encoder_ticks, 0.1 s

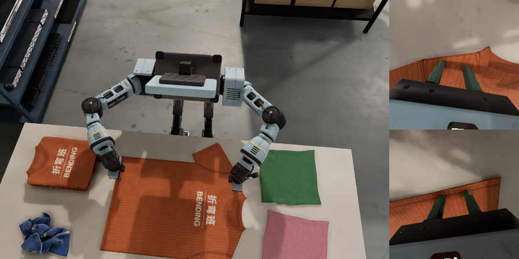R joints 138 48 -101 84 -81 89 -54, 595 -327 837, -1 0 -100, -100 1 1, 45. L joints -27 141 53 84 114 -75 124, 601 297 836, 0 0 -100, 100 -2 0, 45. Torso joints 267. Base. Camera 1093 173 2418, -45 -7 -89, -10 99 -3
3614,2591,895,3000,1122,3064,1428,45,1738,3650,2654,2999,3340,1195,3454,45,267,0,0,2048

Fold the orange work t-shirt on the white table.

3609,2591,894,2999,1119,3059,1428,45,1734,3651,2652,2998,3339,1200,3454,45,267,0,0,2048
